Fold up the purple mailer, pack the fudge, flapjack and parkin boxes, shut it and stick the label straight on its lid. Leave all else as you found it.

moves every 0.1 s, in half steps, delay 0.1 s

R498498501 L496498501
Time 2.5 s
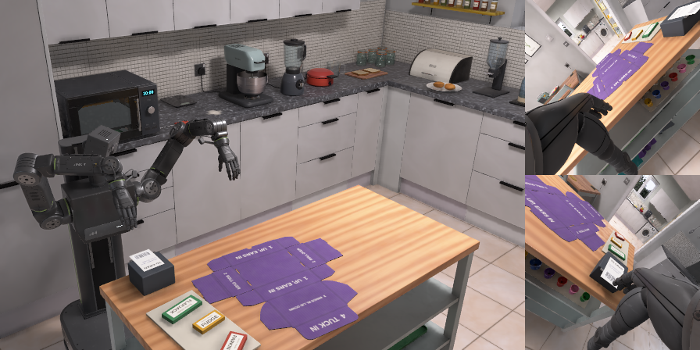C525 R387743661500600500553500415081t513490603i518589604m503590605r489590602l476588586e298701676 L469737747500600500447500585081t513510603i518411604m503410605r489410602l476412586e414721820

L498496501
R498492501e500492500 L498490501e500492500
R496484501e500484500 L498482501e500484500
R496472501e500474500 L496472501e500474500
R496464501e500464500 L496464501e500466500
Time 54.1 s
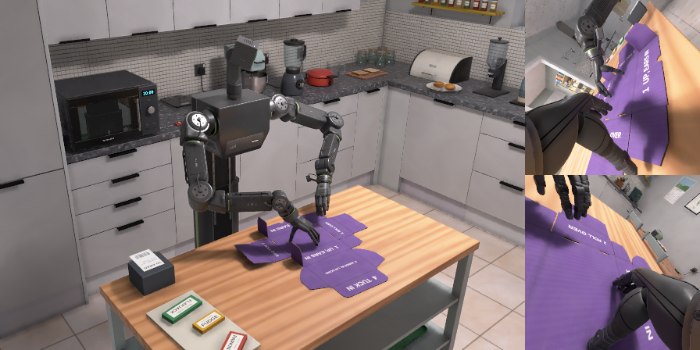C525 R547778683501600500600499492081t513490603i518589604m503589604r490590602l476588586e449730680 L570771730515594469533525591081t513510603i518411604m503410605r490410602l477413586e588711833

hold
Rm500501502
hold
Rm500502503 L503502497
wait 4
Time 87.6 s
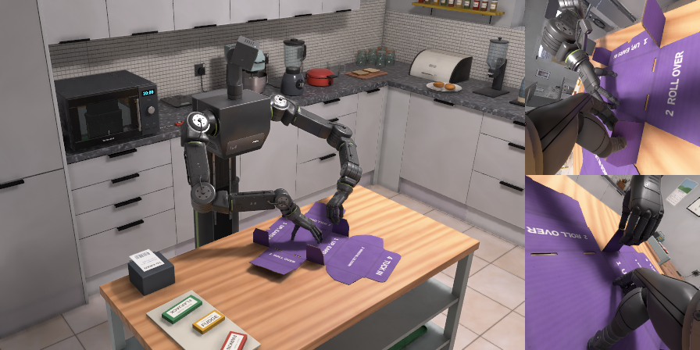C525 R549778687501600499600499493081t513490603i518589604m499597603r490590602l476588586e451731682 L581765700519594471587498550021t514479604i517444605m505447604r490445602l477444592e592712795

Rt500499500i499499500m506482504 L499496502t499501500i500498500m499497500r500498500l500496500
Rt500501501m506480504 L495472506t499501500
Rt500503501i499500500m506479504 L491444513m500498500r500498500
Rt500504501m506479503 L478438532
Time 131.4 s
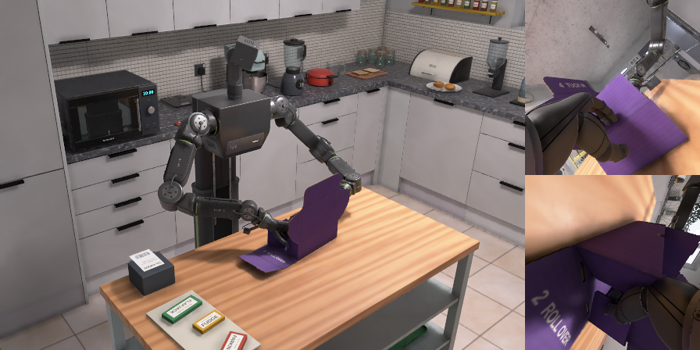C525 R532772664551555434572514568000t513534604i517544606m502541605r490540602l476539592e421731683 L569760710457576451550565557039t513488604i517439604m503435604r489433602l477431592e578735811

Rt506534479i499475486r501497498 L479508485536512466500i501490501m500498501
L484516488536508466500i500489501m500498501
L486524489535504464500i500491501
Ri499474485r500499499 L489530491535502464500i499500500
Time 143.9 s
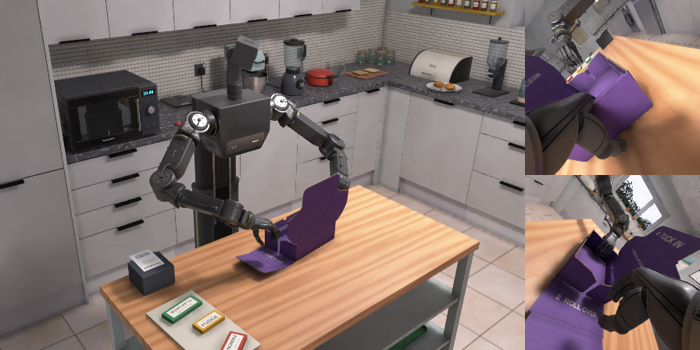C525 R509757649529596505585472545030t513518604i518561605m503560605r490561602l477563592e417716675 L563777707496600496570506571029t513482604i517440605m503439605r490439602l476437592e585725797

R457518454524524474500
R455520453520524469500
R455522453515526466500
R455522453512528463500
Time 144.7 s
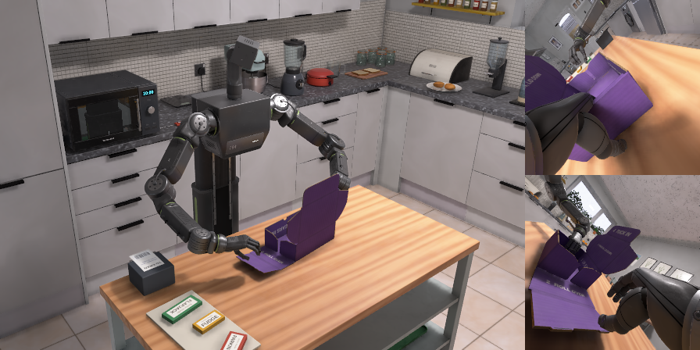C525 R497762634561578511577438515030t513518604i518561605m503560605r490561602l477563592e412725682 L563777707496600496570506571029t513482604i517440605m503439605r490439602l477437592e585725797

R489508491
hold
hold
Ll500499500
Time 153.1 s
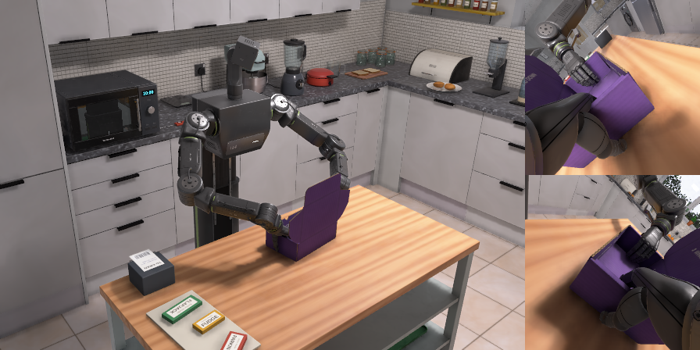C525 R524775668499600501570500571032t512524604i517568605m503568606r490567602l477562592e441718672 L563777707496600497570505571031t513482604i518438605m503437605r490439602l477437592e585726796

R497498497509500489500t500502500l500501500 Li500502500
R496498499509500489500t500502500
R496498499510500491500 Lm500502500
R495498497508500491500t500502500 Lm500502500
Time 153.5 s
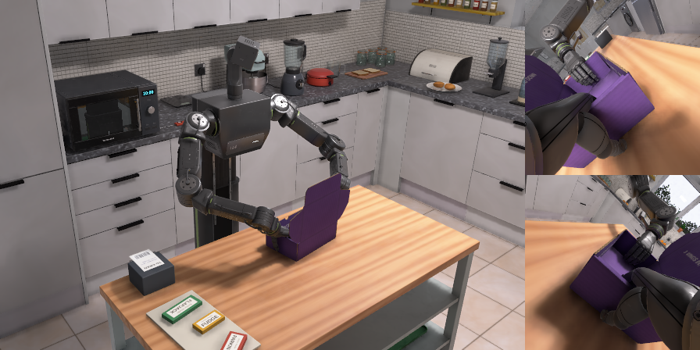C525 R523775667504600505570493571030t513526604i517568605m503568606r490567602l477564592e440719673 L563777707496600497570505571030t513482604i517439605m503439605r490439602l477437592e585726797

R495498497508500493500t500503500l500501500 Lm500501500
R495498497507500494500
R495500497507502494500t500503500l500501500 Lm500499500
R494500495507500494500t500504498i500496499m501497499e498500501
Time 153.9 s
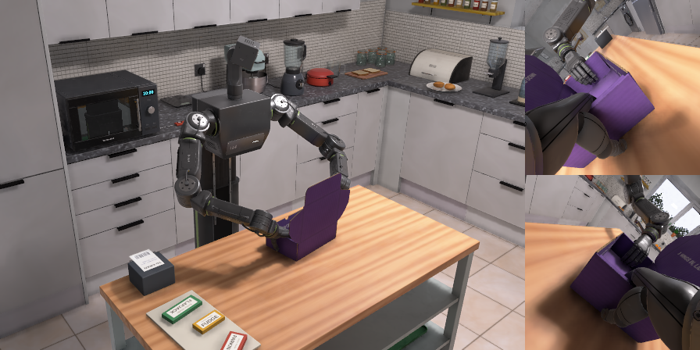C525 R523775667508599510570487571027t513529604i517568605m503568606r490567602l477565592e439721674 L563777707496600496570505571030t513482604i517439605m503440605r490439602l477437592e585726797

R493500496507500494500t502519492i500488498m501492498r500497499
R494498495505500494500t504531483i500480496m500488497r500494499l500498500
R495500497t505533480i500478495m500487496r500493499
Ri499479495m500488497r500493499l500497500
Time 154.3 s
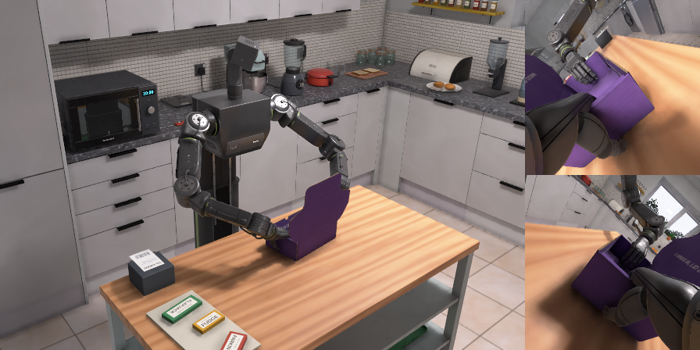C525 R522775666511599513569483571018t513534603i518564605m503564605r490565602l477565592e439721674 L563777707496600497570505571030t513482604i517439605m503439605r490439602l477437592e585726797

Rt505531481m500491498r500494499l500496500 Li500502500
Rt505532480l501495500
Rt505533480i500485496m500494499r500497500l501495500
Rt505533479i500485496r500497500l501495500
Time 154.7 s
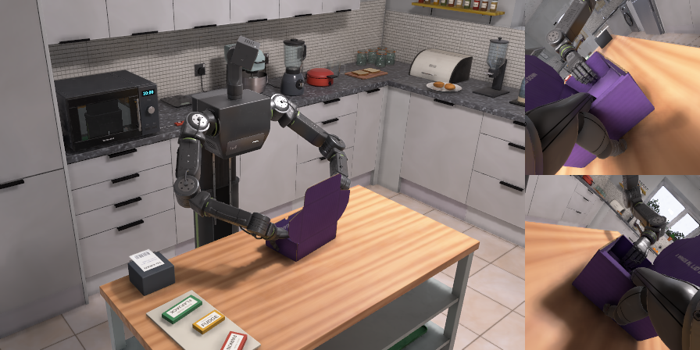C525 R522775666511599512568484571009t514536603i517557604m503558604r490558601l477562592e439720674 L563777707496600497570505571030t513482604i517440605m503439605r490439602l477437592e585726796

Rm500495499r500497500l501495500 Li501501500
Rt504533478r500497500
Rr500496499l501496500
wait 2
Rl500497500
hold
Rr501496499
Li500500499
hold
Rt503527485i500489497m500497499r500497499l501498500 Li499500500
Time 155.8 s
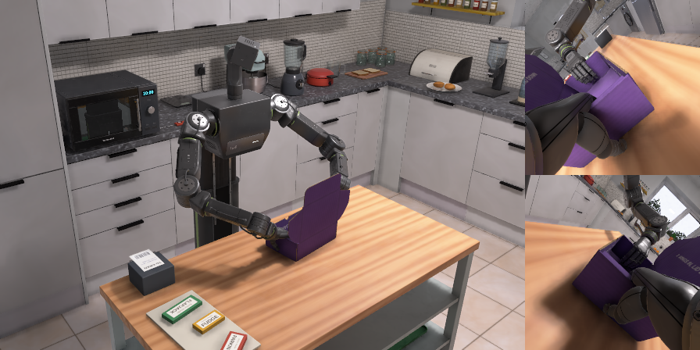C525 R522775666511599511568484572009t513535603i517557604m503557604r490557601l477558592e439720673 L563778707496600497570505571030t513482604i518440605m503439605r490439602l477437592e585726796

Rt501510496i500496499m500499500r500499500l500499500
Rt500499500i500501500m500501500r500501500l500501500
Rr500502500l500502500 Lm500501500
Rt500499499i500502500m500502500r500502500l500502500
Rt500499499i500503500m500503500r500503500l500502500
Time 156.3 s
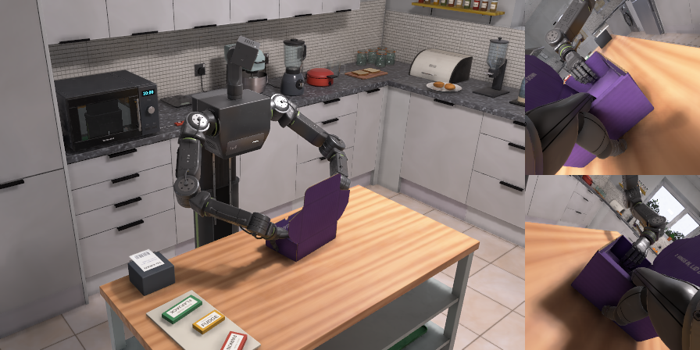C525 R522775666511599512568483571014t513532604i517558605m503558605r490558601l476560592e439720674 L563777707496600497570505571030t513482604i517440605m503439605r490439602l477437592e585726796

Rl500502500 Li501500500
Ri500501500m500502500l500502500
R498498501501502502500
R501500504491502511500
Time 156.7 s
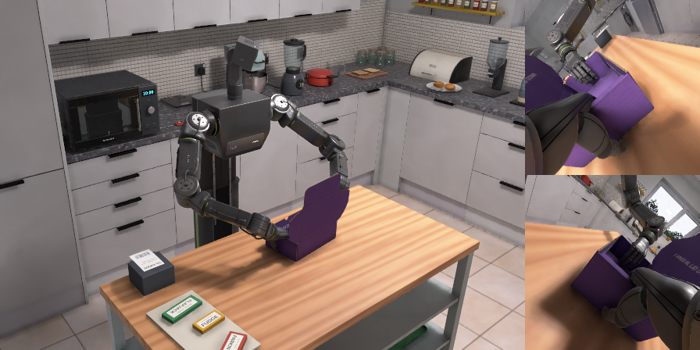C525 R522775666511599513569483570019t513531603i517561605m503562605r490561602l476563592e438721674 L563777707496600497570505571029t513482604i518439605m503440605r490439602l477437592e585726796

R507500508479500521500
R510502512469500530500i499499500m500499500
R510502514467500531500t499497501i500502500m501498500r500501501l501497500 Li499499500m500499500
R507502508474500525500t499494501m501496500l501494500
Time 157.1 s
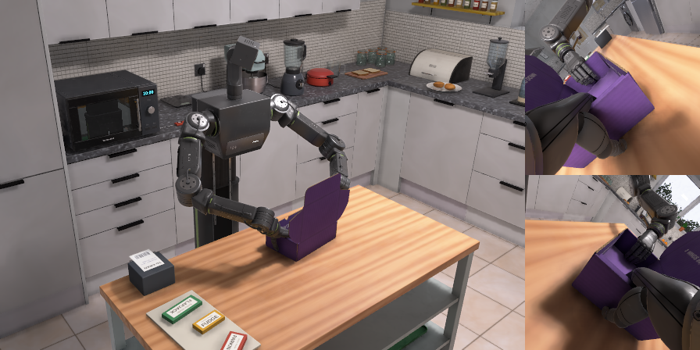C525 R523775667498600499570502571020t513530603i517562605m503561605r490561602l476563592e441718672 L563778707496600497570505571029t513482604i518440605m503440605r490439602l477437592e585726797

R501500502484500515500t500496501i501501501m500501501l500496500
R495500497t501513496i500492499m500497499r500498499 Li500499501m500499501
R493500496t504529487i500483496m500493498r500495499
R493500496501500498500t505535479i499479493m500489496r500494499
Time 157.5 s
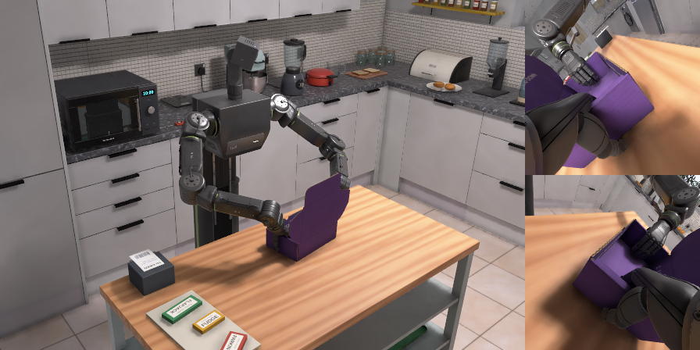C525 R523776667491599492570512571017t513531603i518560605m503561605r490561602l477559592e443716671 L563777707496600497570505571030t513482604i517440605m503439605r490439602l477437592e585726797

R496498499505500494500t504529482m500490497
R498496501508500491500t504524485i500482494m500491498r500496499l500498500 Li500497500
R501496502510500491500i500481493m501491497r500496499
R500496500510500491500t504525484m501490497l500497500 Li500496500
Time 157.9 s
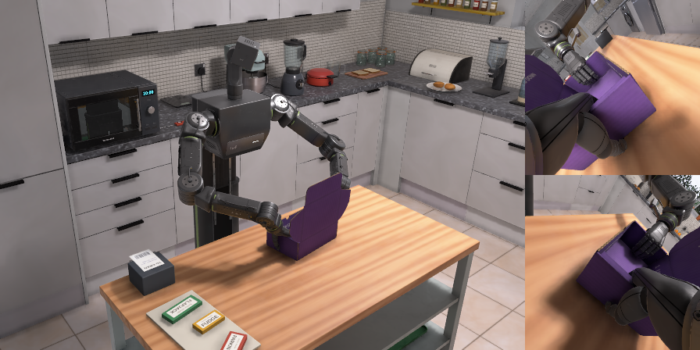C525 R522776666494600496570507571004t513539601i518555604m503556604r489556601l476557592e441717672 L563777707496600496570506571029t513482604i517440605m504439605r490439602l477437592e585726797

R498496501510502491500t504526483i499481492l500497500
R498496501510502491500t504527483i500481493
R498496501511502488500
R498494499511502488500
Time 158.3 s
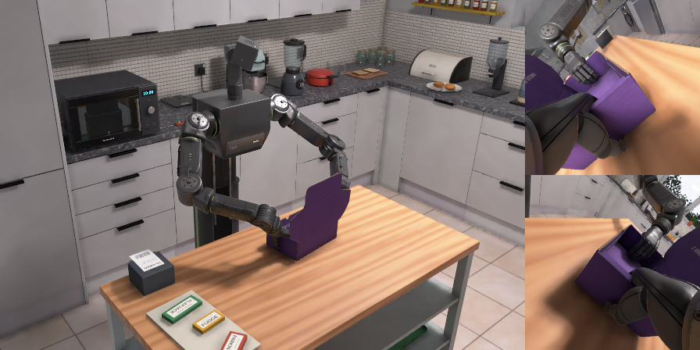C525 R523776666498600500570501571004t514538601i519554604m504555604r489555601l476555592e441718672 L563777707496600496570506571031t513482604i517438605m503439605r490439602l477437592e585726797

R498494499511500488500l501498500 Li501500500
R498494499511500488500 Li500501500
R498496501513500488500 Lm499500500
R498496501511502488500 Li500502500
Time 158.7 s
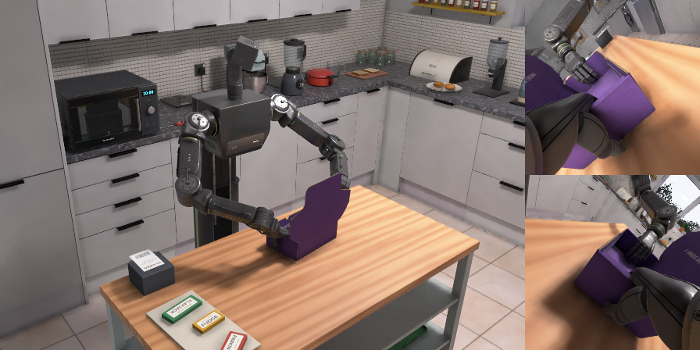C525 R523775666503600504570494572004t514537602i519553605m504554604r490555601l477554592e440719673 L563777707496600496570506571031t513482604i518438605m503438605r490439602l477437592e585726797

R496496501512502490500 Lm500501500
R496496499510502491500t503530480i498484493
R498496499510502491500r500498500
R498496499510504491500t503530481
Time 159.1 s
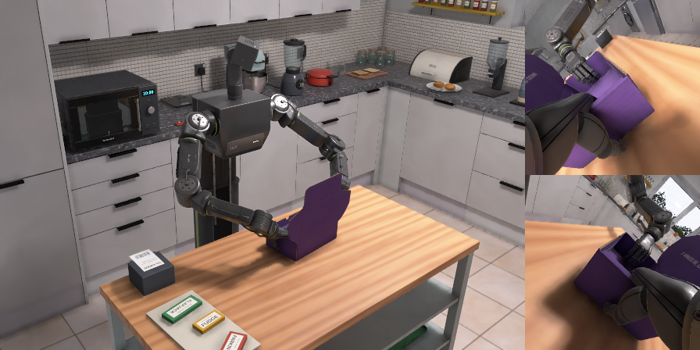C525 R522775666507599509569489572004t514536602i519552604m504553604r490554601l477554592e439720673 L563777707496600496570506571030t513482604i518439605m503439605r490439602l477437592e585726797

R498496499510504491500r500498500 Li500501500
Rr500498500
Ri497485494r500498500 Li500502500m500501501
Rm500495497r500497500
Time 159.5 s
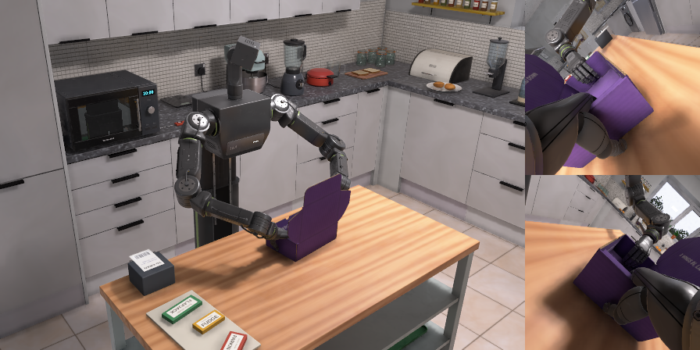C525 R522776666509599510568487572004t514536603i519552604m504552604r489552601l477555592e439721674 L563777707496600497570505571030t513482604i518439605m503439605r490439602l477437592e585726796

hold
Rr501497499 Li500499500m501501500
R500494500507506494500r501496499
R501498502508506491500
R504504505509506489500i500486494
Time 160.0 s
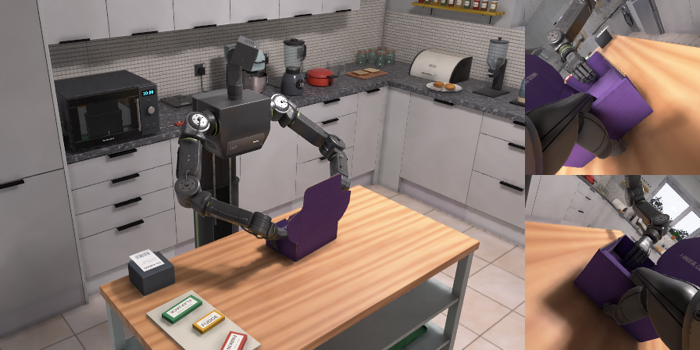C525 R522776666509599511568486572004t514536603i517552604m504552604r490552601l477555592e439721674 L563777707496600497570505571030t513482604i518440605m503439606r490439602l477437592e585726796

R504512505511506488500e504512507
R504522505t502530481r500498499e507512508
R503526503t501517492i500494498m500498499r500499500l500499500
R503528503t500501500i500501500m500501500r500501500l501500500 Lm500499500
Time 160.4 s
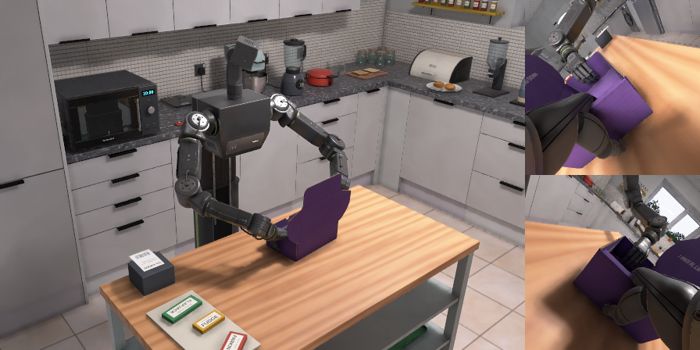C525 R523776667512598513568483572004t514534603i517550604m504551603r490550601l477555592e440721674 L563777707496600497570505571029t513482604i518439605m504441605r490439602l476437592e585725796

R501526502505506496500t500501500i500502501m500502501r500502500l500501500
R498524501501504502500t500501500i500503501m500503501r500503500l500502500
R496524499496504507500i500502500r500502500l500501500
R495524497495504510500t500502499i500502500m500502500r500502500l501501500
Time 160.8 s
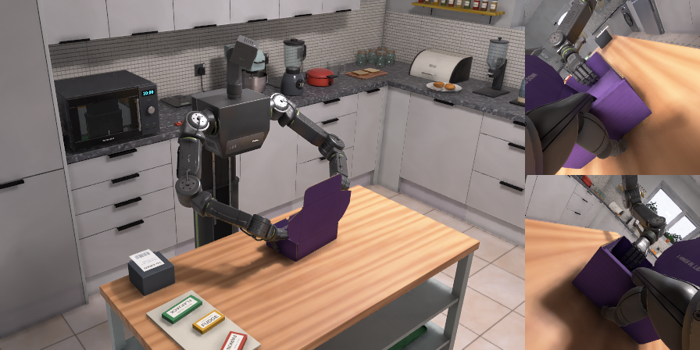C525 R523777667513598513568482571010t514530604i517552605m504553604r490552601l476557592e440721674 L563777707496600497570505571030t513482604i518439605m504440605r490439602l476437592e585725796

R495522497493504512500t499497499i500505500m500505500r500505500l500505500
R493522498491502513500t498489500i500507501m500507501r500506501l500506500
R493524498491502513500t498489500l500505500
R494528500t499491501i501503500m500504501r500503500l501505499
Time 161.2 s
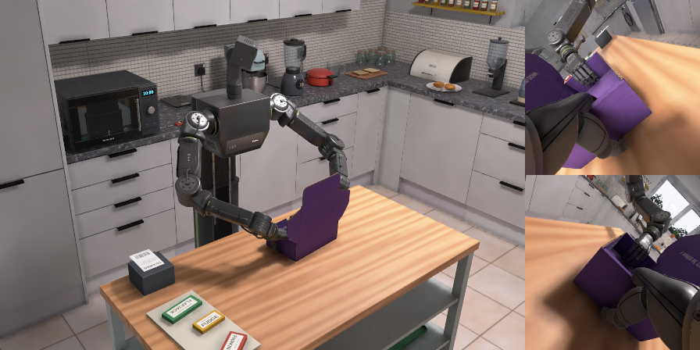C525 R523777666508599507569489571022t513525604i517559605m504559604r490558602l477563592e440720673 L563777707496600497570505571030t513482604i518439605m504440605r490439602l476437592e585726796

R496530499m500501501r500502500
hold
hold
Rl500499501
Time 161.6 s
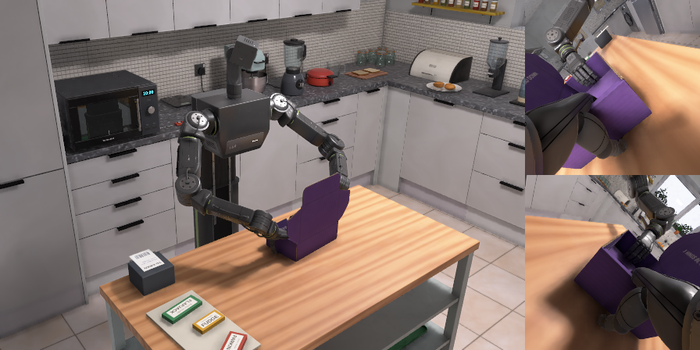C525 R523777666507600505570491571030t513518604i518560605m504561605r490561602l477567591e440719673 L563777707496600497570505571030t513482604i518439605m504440605r490439602l476437592e585726796

hold
Rl500498501
R496526501l500498500 L502500501
R496508501 L504490505
R496484501t500497500i500503500m499502500r500503500l500501500 L505476509t500503500i500497500m500497500r500497500l500497500
R499458502l499502500 L502454508
R499432504t500497500m500502500r500503500l499503500 L498432507i500498500
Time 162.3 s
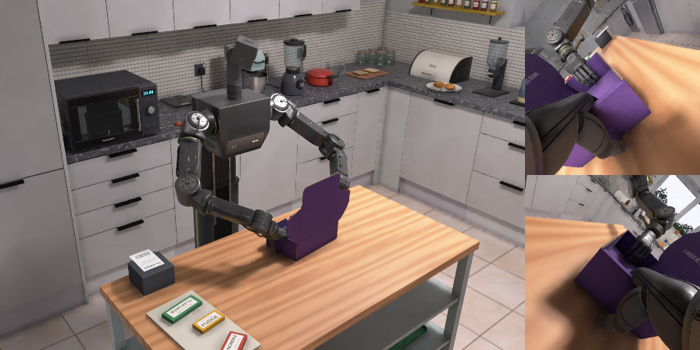C525 R522776666506600506570492571031t513518604i518561605m504562605r490561602l477565592e439719673 L564776708496600497570505571031t513482604i518439605m504439605r490438602l477436592e585725797

R494412508t500494500i500506500m500506500r500506500l500506500 L494416508t500506500i500494500m500494500r500494500l501494500
R490406507t500498500i500502500m500503500r500503500l500502500 L491406511t500503500i500498500m500498500r500498500l501498500
R486400508t500493500i500507500m500507500r500507500l501505500e482454480 L491400513t500507500i500494500m500494500r500494500l500494500
R485402507t500490500i500509500m500509500r500509500l501507499e482456482 L491402513t500510500i500491500m500491500r500491500l500494499e523458506
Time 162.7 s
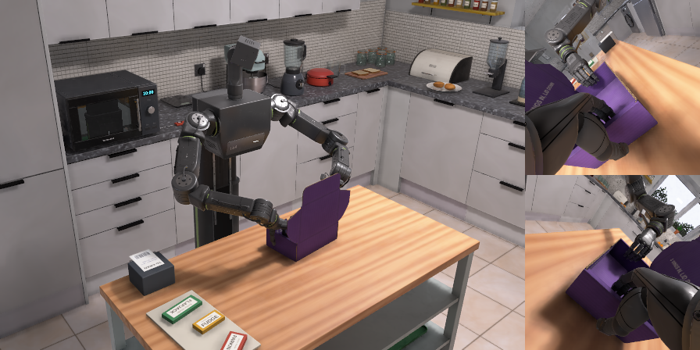C525 R522762667504600505570493571042t512513604i518566605m503567606r490567602l477570592e436713670 L563762709496600497570505571041t513488604i518433605m504434605r489433602l477431592e589719799

R487426504 L495428510
Rt500495500l500503499 L496458507t500505500
hold
R499496502
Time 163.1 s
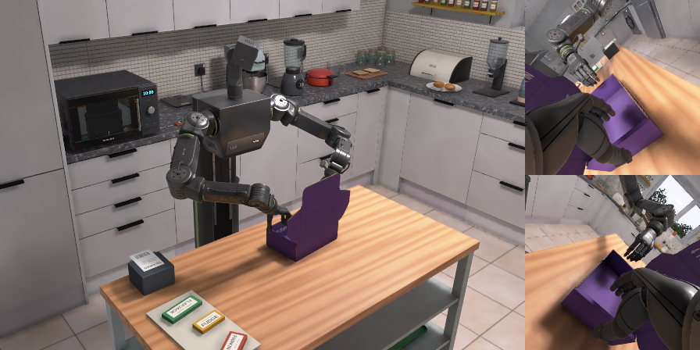C525 R520752667504600505570493571059t512503605i518575605m503575606r490575602l477577591e433709669 L563752710496600496570505571059t513496605i518425606m504425605r489425602l477425591e591715800

hold
hold
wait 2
R497500503 L501500504
hold
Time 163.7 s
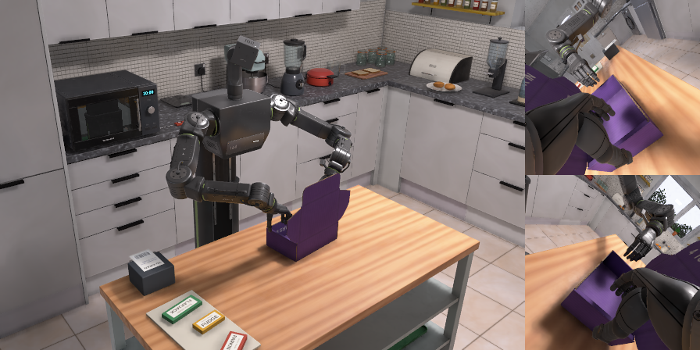C525 R520751667504600506570493571060t512503605i518575605m503575605r490576602l477577591e433709669 L562751711496600497570505571060t513497605i518425605m504425605r489424602l477425591e591715800

hold
L499500502
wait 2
B499498502
B496493509
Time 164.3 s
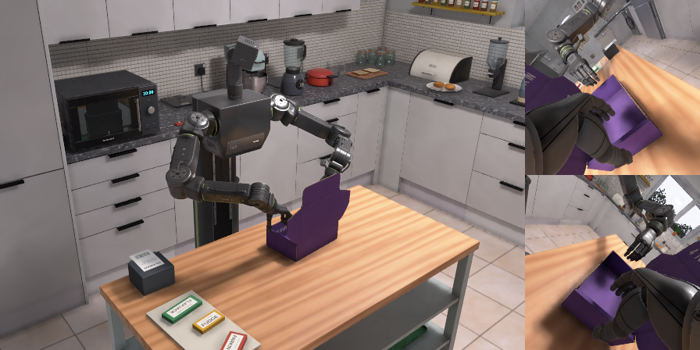C525 R520751667504600506570493571060t512503605i518575605m503575605r490576602l477577591e433709668 L563751711496600497570505571060t513497605i518425605m504425605r489424602l477425591e591715800

B492486519
L494498502500498500500 B488478529
B484470537
B480463546
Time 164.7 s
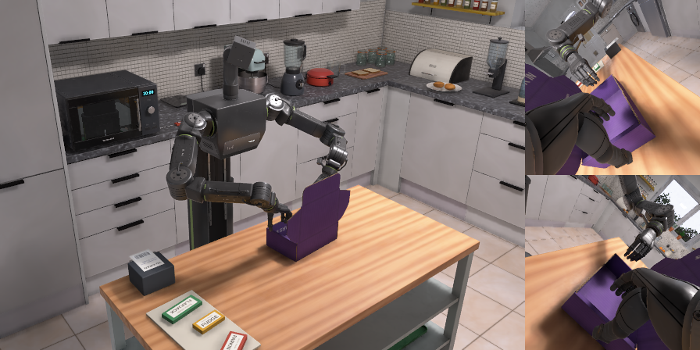C525 R520751669504600506566493575060t512503605i518575605m503575605r490576602l477577591e433709666 L560751716496600496565506576060t513497605i518425605m504425605r489424602l477425591e584715805

B478457554
B475451561
B473446567
B471442573
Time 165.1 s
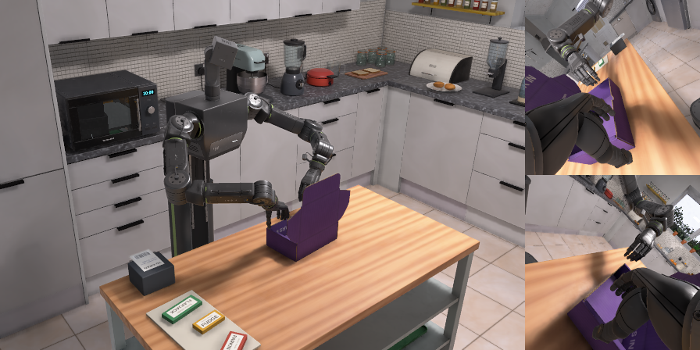C525 R518751674503600506553493585060t512503605i518575605m503575605r490576602l477577591e432709657 L550751727496600496551506586060t513497605i518425605m504425605r489424602l477425591e561715819

B470439577
B469436579
B469435580
B468435580
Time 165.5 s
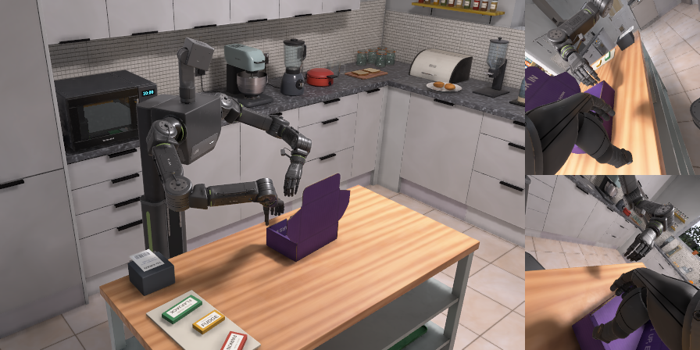C525 R513751682501600507529493595060t512503605i518575605m503575605r490576602l477577591e436709642 L530751740497600495528506596060t513497605i518425605m504425605r489424602l477425591e514715833

B469436580
B470438578
B471440574
B472444569
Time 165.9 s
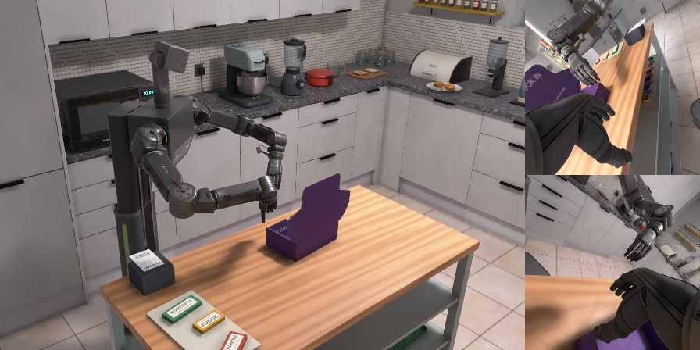C525 R507751687500600507507493600060t512503605i518575605m503575605r490576602l477577591e441709631 L511751748499600494505506600060t513497605i518425605m504425605r489424602l477425591e474715834

B474449564
B477455557
B480461549
B483468541
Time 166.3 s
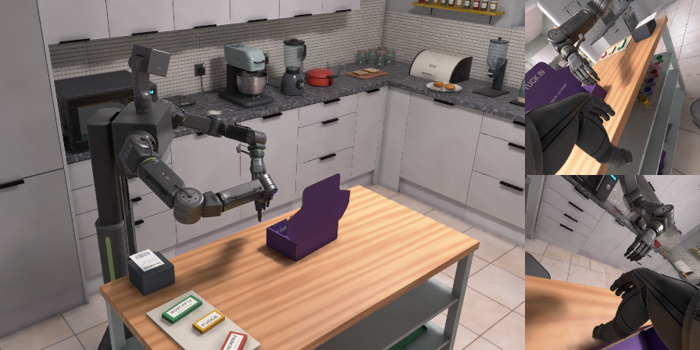C525 R503751689498600507490493599060t512503605i518575605m503575605r490576602l477577591e447709623 L496751750500600495488505599060t513497605i518425605m504425605r489424602l477425591e445715829

B486475532
B490483522
B495490512
hold
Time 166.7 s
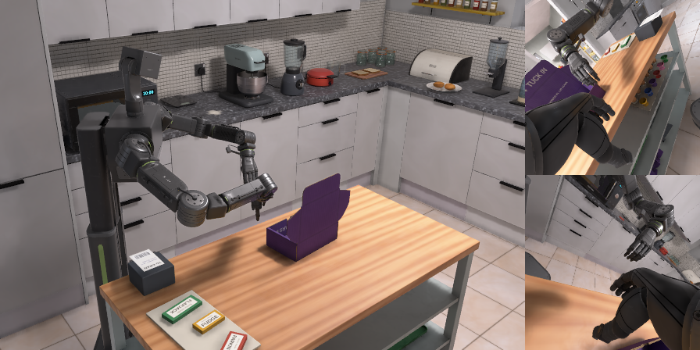C525 R500751690498600507483493598060t512503605i518575605m503575605r490576602l477577591e450709620 L489751750500600495481505598060t513497605i518425605m504425605r489424602l477425591e433715825

hold
hold
hold
hold
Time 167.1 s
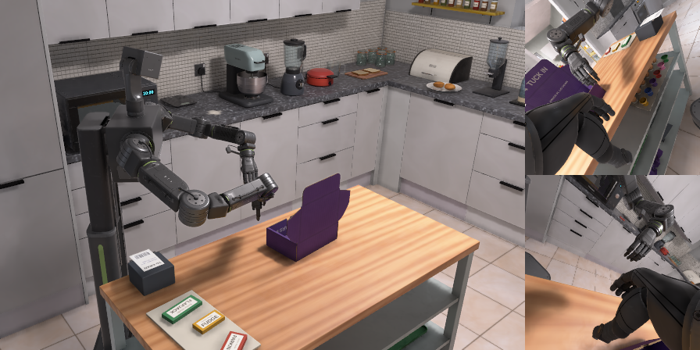C525 R501751691498600507483493598060t512503605i518575605m503575605r490576602l477577591e450709620 L490751751500600494481506598060t513497605i518425605m504425605r489424602l477425591e433715825

hold
hold
hold
R484502476500516500500i500501500r500501500
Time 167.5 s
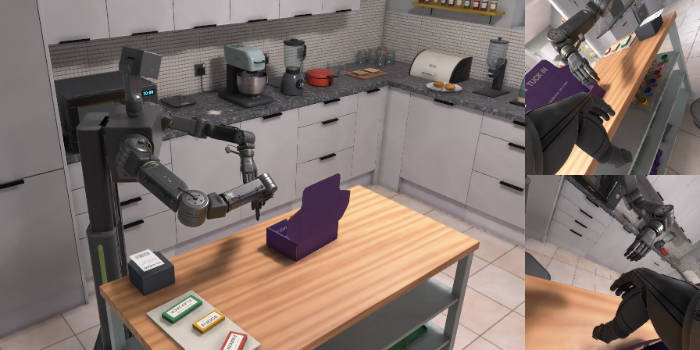C525 R501751690498600507483493598060t512503605i518575605m503575605r490576602l477577591e450709620 L490751750500600494481505598060t513497605i518425605m504425605r489424602l477425591e433715825

R472504450500532500500m500501500
R462504428498544501500
R457506419499550502500t500499500l500501500
R455506420499550502500
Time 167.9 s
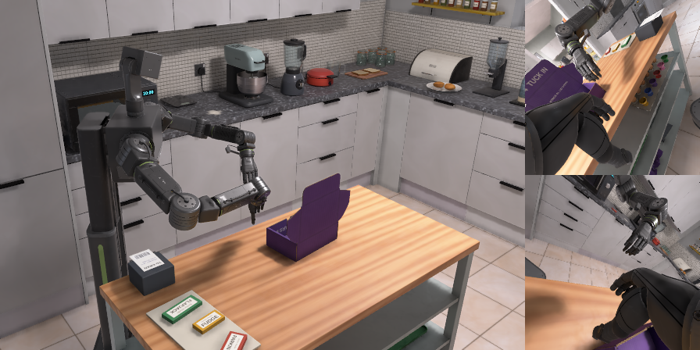C525 R496752681499600506503494600061t512503605i518576605m503576605r490577602l477578591e440707610 L489751750500600494481506598060t513497605i518425605m504425605r489424602l477425591e432715825

R457508421499550502500i500501500m500501500r500501500l500501500
R457506421499550502500
R457506421499550502500t500499500l500501500
R455506422501550502500
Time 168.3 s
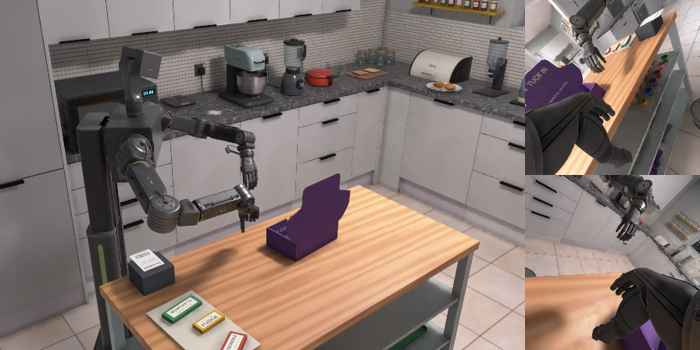C525 R489753668499600506531494595063t512502605i518577605m503577605r490577602l477578590e426702599 L490751750500600494481506598060t513497605i518425605m504425605r489424602l477425591e433715825

R455506422498550501500i500501500m500501500r500501500
R455506422498550501500
R457506421498550501500
R457508421499550502500
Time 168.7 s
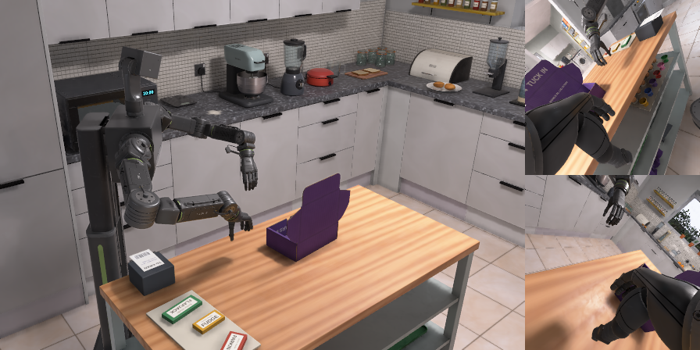C525 R483755657501600505554495584064t512501605i518577605m503578605r490578602l477578591e415695593 L489751750500600494481505598060t513497605i518425605m504425605r489424602l477425591e433715825

R457508421499552502500t500499500i500501500m500501500r500501500l500502499
R456508423499552502500
R456506423499550502500
R456506423498550501500
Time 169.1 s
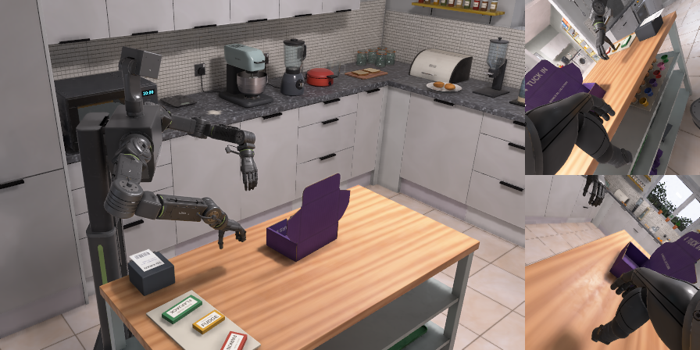C525 R477756644501600505576496565065t512500605i518578605m503578605r490579602l477578591e403684590 L490751750500600494481505598060t513497605i518425605m504425605r489424602l477425591e433715825

R458506423498550501500t500499500i500501500m500501500r500501500
R458506423498550501500e449456503
R458506423501550502500e449466505
R458506423501550502500e447476505
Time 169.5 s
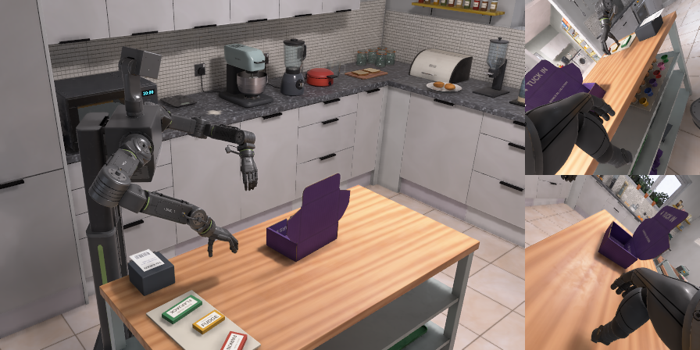C525 R470757629502600503592497538067t512499605i518579605m503579605r490580602l477578591e392673590 L490751750500600494481505598060t513497605i518425605m504425605r489424602l477425591e433715825

R455506422499552502500l499503499
R455506422499552502500
R457506421499552502500t501499500i500501500m500501500r500501500l500503499
R458506423498552501500
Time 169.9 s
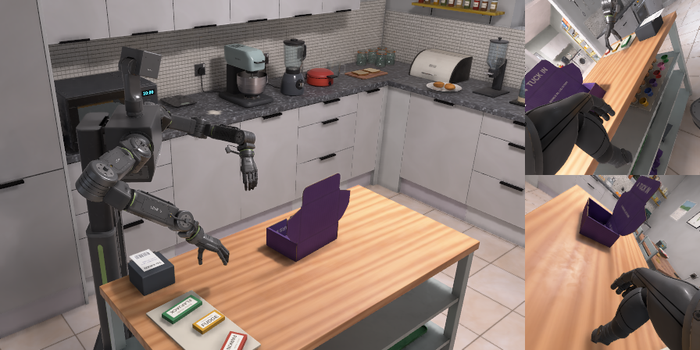C525 R464759618501600503599498514067t512499605i518579605m503579605r490580602l476580590e385671591 L489751750500600494481505598060t513497605i518425605m504425605r489424602l477425591e433715825

R458506423498552501500t500499500
R458506423498552501500
R457508421499550502500i500501500m500501500r500501500l500501500
R457508421499550502500
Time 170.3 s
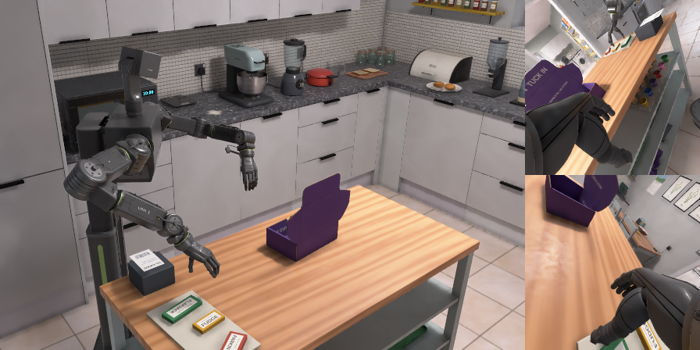C525 R456760603501600502598499482070t513498604i518580605m503580605r489581602l477581589e374671593 L489751750500600494481505598060t513497605i518425605m504425605r489424602l477425591e433715825

R457506421499550502500t500499500
R458506423497552503500
R456506423497552503500i500501500m500501500r500501500
R456506423496550501500e471514509
